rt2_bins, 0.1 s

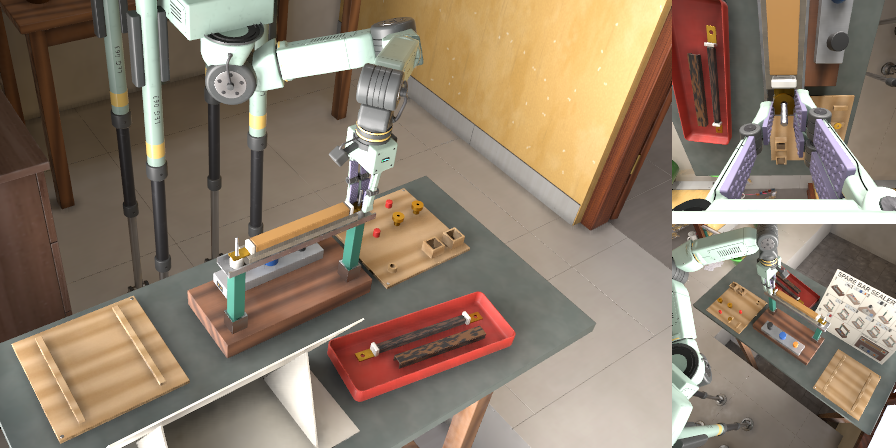R 683 36 241, 0 0 -100, -100 -2 0, 21. Base. Camera 1525 -690 1166, -58 46 -67, 55 83 10

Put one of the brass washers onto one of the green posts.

0 128 128 129 128 128 128 178 128 128 128
